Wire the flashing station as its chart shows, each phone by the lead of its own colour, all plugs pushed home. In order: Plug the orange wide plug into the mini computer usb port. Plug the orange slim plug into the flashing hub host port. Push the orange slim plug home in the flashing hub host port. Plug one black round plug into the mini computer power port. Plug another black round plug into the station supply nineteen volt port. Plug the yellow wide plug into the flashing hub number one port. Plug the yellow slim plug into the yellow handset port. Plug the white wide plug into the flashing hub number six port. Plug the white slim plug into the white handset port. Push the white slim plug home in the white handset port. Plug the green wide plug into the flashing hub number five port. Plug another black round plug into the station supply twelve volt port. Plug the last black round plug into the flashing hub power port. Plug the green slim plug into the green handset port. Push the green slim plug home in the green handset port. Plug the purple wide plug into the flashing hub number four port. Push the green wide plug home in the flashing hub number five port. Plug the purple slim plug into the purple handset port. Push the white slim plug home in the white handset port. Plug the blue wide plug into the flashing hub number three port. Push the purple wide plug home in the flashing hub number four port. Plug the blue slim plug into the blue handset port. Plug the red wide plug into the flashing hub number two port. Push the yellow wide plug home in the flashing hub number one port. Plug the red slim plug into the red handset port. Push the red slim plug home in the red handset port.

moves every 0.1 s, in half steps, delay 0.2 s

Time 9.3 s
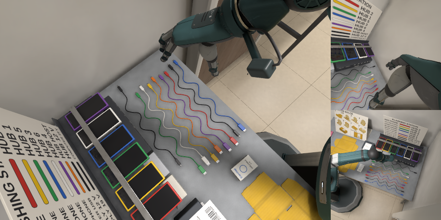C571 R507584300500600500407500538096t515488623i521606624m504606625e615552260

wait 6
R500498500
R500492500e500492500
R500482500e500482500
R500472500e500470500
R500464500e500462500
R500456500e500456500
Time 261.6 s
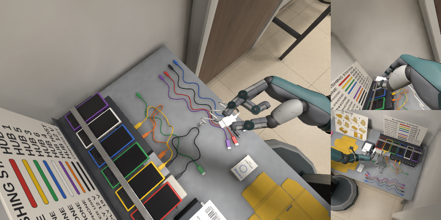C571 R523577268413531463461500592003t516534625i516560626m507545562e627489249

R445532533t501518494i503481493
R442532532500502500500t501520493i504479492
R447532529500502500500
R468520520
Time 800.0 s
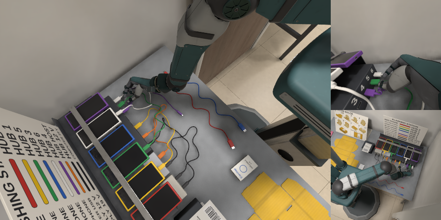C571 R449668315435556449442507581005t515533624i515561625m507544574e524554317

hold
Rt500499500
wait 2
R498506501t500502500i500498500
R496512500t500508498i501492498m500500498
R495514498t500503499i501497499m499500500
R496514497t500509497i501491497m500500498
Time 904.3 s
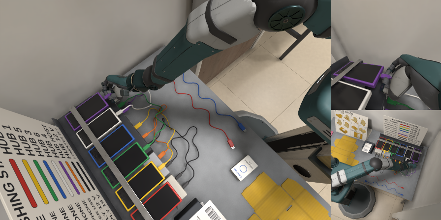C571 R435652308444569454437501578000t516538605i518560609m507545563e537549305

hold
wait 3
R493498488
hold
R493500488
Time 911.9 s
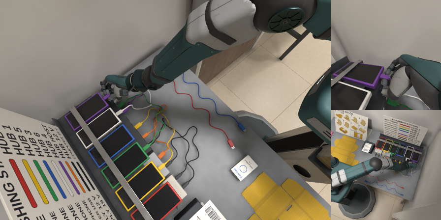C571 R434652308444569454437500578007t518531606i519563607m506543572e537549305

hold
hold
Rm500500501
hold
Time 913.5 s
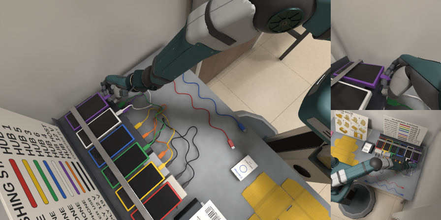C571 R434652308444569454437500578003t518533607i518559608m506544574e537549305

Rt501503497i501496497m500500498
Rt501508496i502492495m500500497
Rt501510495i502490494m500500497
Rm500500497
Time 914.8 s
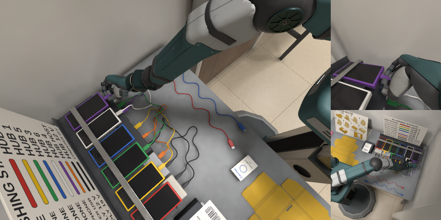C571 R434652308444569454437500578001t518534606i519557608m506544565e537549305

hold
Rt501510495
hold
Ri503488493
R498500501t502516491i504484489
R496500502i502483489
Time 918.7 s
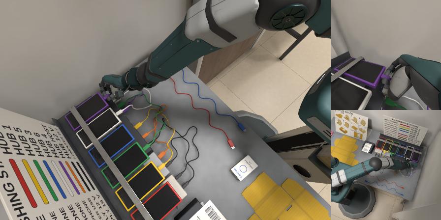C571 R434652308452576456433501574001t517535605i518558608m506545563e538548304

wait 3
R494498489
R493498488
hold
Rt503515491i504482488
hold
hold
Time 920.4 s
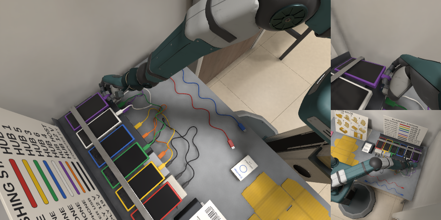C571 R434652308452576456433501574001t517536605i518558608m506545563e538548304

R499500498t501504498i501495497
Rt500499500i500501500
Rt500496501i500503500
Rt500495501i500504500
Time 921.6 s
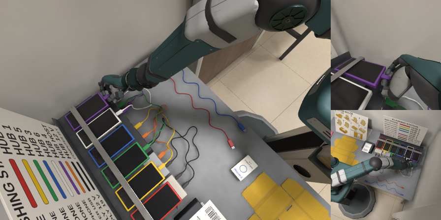C571 R434652308452576456433500574007t517531606i517564608m506543569e538548304

Rm500500504
Ri500499499
Rm500501503
hold
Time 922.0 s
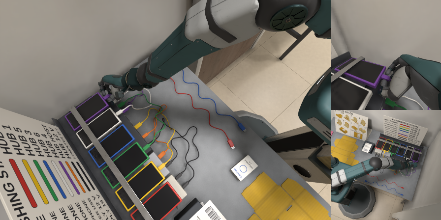C571 R434652308452576456432500574008t517530607i517564608m506543572e538548304

hold
R504488503
R507476505
R510460510500502500500m500500499
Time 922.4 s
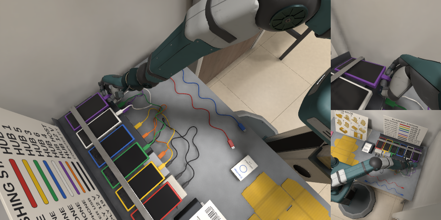C571 R434652308452576456432500574009t517530607i518564608m506544575e538548304

R517454514
R526450513498504501500
R537454509496506505500
R549468498491508509500
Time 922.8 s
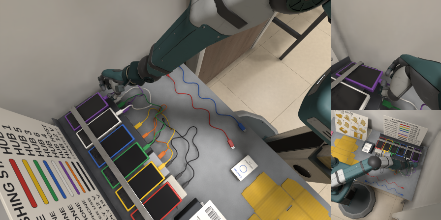C571 R437644310451576457433500575008t517530607i518564608m506544574e539540305

R554486491491508512500
R537498489493504508500
hold
hold
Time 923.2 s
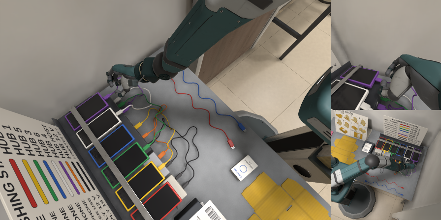C571 R446638310444570456437500578008t517530607i518564608m506544574e542530306

hold
R502500499i500500501
Rt501497504i499504506
Rt501486514i497517515
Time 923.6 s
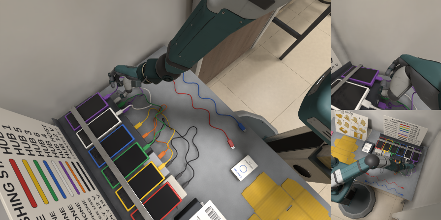C571 R447638309444570455437500578008t517530607i518564608m506544574e543530305

Rt500473518i496532516
Rt500464512i499536509
Rt498471504
Rt498483499i502512498
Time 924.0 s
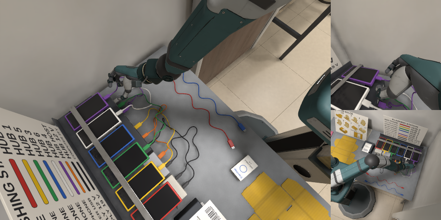C571 R447638309444570455437500578039t518512623i514588625m506544574e543530305

Rt498492498
Rt499497499
hold
hold
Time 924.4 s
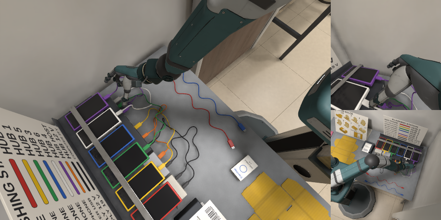C571 R447638309444570455437500578070t516489623i516605623m506544574e543530305

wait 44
R504500491497500504500t500514501i500485502
R510500481494500506500t500517501i500481502
R513500474494500506500t500516501i500483501
R512500475494500506500t499514500i499487500
R512506475496498505500t499514500i499487500
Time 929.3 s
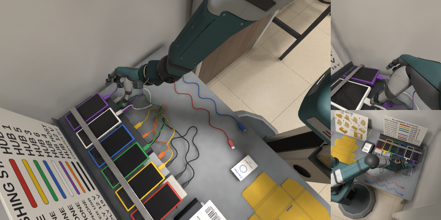C571 R448639307443568454438500578056t516498624i516594625m506544574e543530304

R512510475497498504500t500513500i500487500
R512510475t500511500i500488500
R510512476498496501500t500509500i500488500
R510514476t500508500i500489500
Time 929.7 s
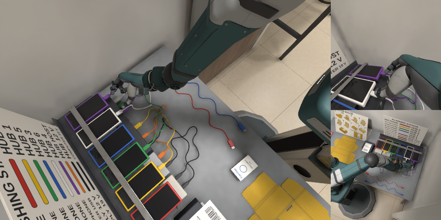C571 R450639302441565452437500578031t515515624i515578625m506544574e542530302

R508514477500496500500t500509500i500495500
R506508485t500502500i500499500
Rt501507499i501491498m500500499
Rt500503500i500498500m500500501
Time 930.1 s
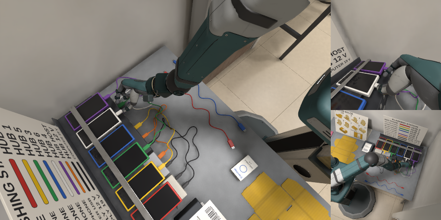C571 R452642297442564450435500576015t515525624i515565625m506544574e541532300

Rt501509498i501491498m500500499
Rt502519494i503483494m500500497
Rt500503499i500497499m499500500
Rt499494502i499507502m500500501
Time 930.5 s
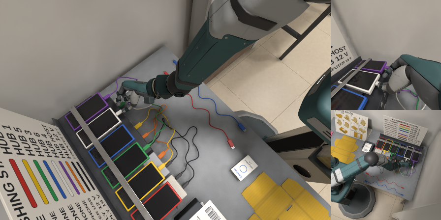C571 R452642297442564450435500576007t515530624i516561625m506544574e541532300

Rt499491503m500500502
Ri499508502
hold
hold
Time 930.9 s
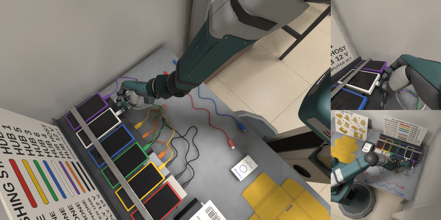C571 R452642297442564450435500576002t515534623i516558624m506544574e541532300

R498508496
R494516494
R493522492500498500500
R493520492
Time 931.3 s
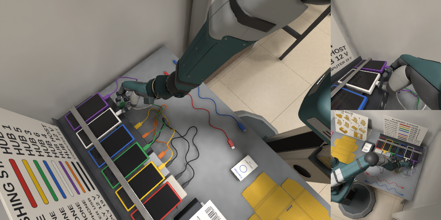C571 R452643296442564450435500576008t515531624i516563625m506544574e541532300

R494518494
R497514495
R495510496
R496510497
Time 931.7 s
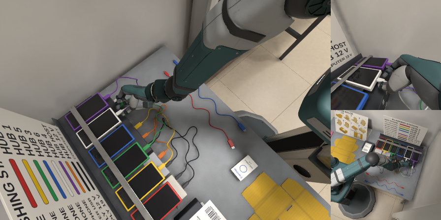C571 R450647295442564449434500575008t515530624i516563625m506544574e540536299

R499506498500500500500
hold
hold
R500500500t500505500i500496500
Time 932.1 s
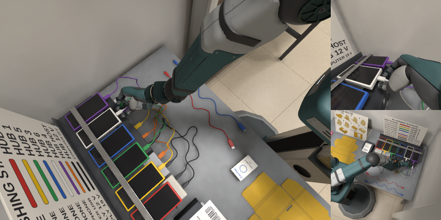C571 R450649294443564449434500575008t515530624i516563625m506544574e539539299

hold
Ri500496500
Rt500504500i501496500
Rt500502499i500497499
Rt501510497i502490497m500500498
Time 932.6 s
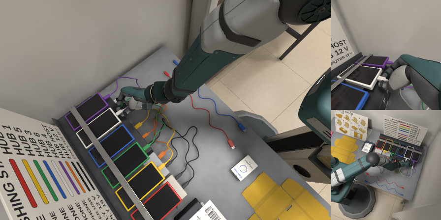C571 R450649294443564449434500575002t515534624i516560626m506544574e539539299

Rt502517494i503483493m500500497
Rt502519492i504481492
Rt502519493i503481492m500500497
Rm500500497
Ri501480492m500500497
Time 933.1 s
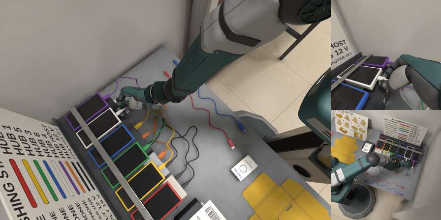C571 R450649294443564449434500575000t516536624i517558625m506544571e539539299

Ri503481492m500500497
hold
Rm500500497
hold
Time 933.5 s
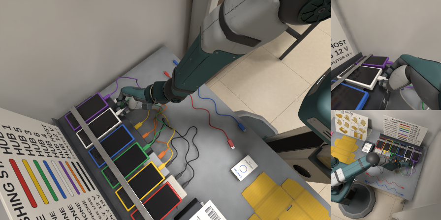C571 R450649294442564449434500575000t516536624i516558625m506544568e539539299

hold
Rm500500497
hold
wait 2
R498500496
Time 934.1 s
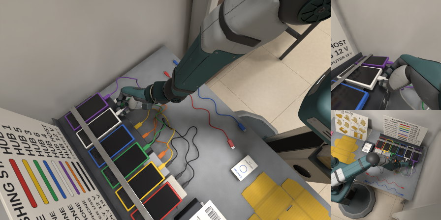C571 R450649294443564449434500575000t516537624i516558625m507544563e539539299

R497500495
R497500495500498500500
R496498493
hold
hold
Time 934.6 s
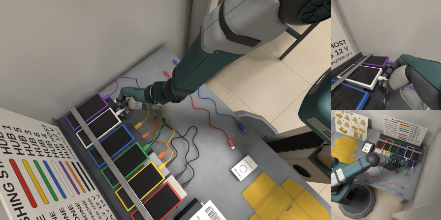C571 R450649294443564449434501575000t515537624i516558625m507544563e539539299

hold
hold
R496500493
R497500495
hold
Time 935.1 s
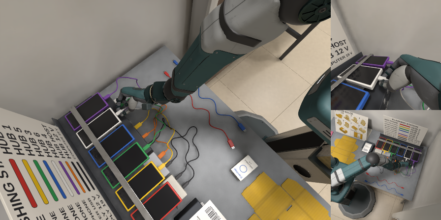C571 R450649294443564449434501575000t515537624i516558625m507544563e539539299

hold
R494500494t503520492i504478490m500501500
Rt504522491i505476489
R493498492
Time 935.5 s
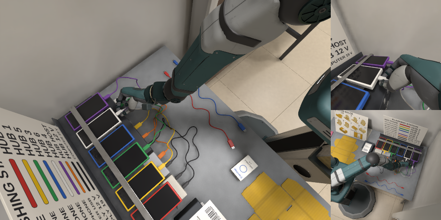C571 R450649294443564449434501575000t515537624i516559625m507544563e539539299

R492498490i503475489
Ri505476490
Rt505522491i505476489
hold
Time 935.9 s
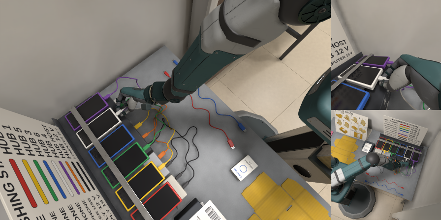C571 R449649294443564449434501575000t514537623i516559625m507545563e539539298

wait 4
R493500492
hold
R492500490
hold
hold
R492500490
hold
hold
hold
R494500494
R495500496
R498500496
R499500498t506522491
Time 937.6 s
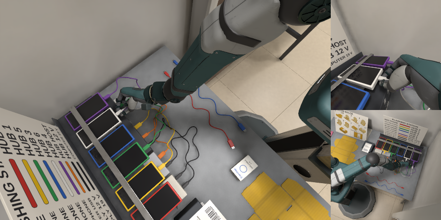C571 R449649294443564449434501575000t514537623i516558625m507545563e539539298

hold
R499498498500500500500t504517494i503482493
Rt501506498i501494498
R496500497t499499500i500501500
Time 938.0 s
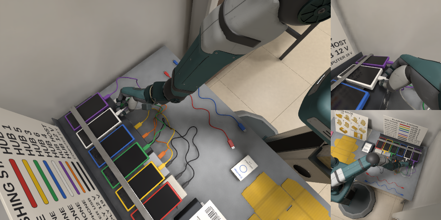C571 R450649294443564449434500575000t515537624i516558625m507545563e539539299

R496500497t500498500i500503500
Rt500498500
hold
hold
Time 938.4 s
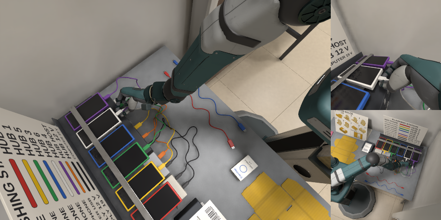C571 R449649294443564449434500575003t515535624i516561625m507545563e539539299

Ri500499500
hold
R501498502
R505488504
R508478507
R512466509500502500500
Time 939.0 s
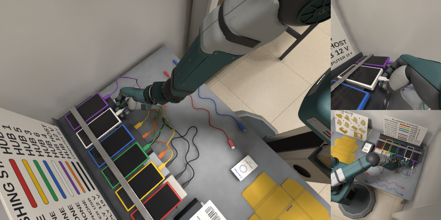C571 R449649294443564449434500575004t515534624i516561625m507545563e539539299

R517460514500502500500t500499500m500500501
R519452517500504500500i499500500m500498504
R521452518t500498500i499501500m500497506
R516468512500502500500i500501500m500500505
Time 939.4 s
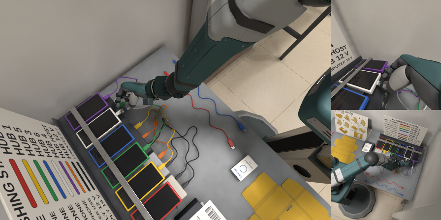C571 R451643296442564450435500576004t515534624i516561625m507545563e541533300

R507486505m500500503
Rt500499501m500500502
R497500499m500500502
Rm500500502
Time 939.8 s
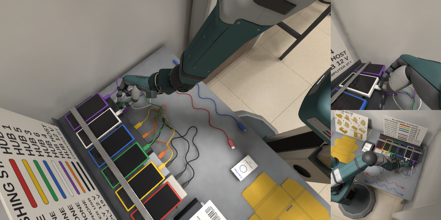C571 R454636298441564451436500577005t515532624i516562625m507544569e544526301

Rm499500502
Rt501500500m499500502
Rm500500502
Rm500500502
Rm500500502
R501500502503498501500
R503498501520488498500
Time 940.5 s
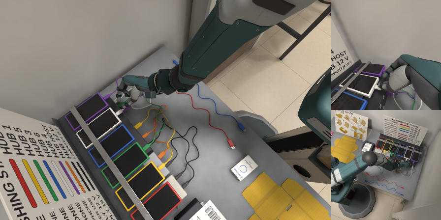C571 R454636298441564451436500577006t515532625i516562625m506543572e544526301

R504496503538476495500
R504496503549470494500
R505498502552468494500
R504498500552468494500
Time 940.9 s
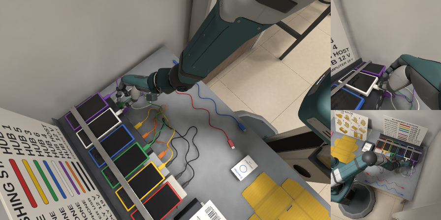C571 R455636299446571455430491571006t515532625i516562625m506543574e544525301

R504496500551468493500
R504498500549468494500
R506500499550466495500
R506500499550466495500
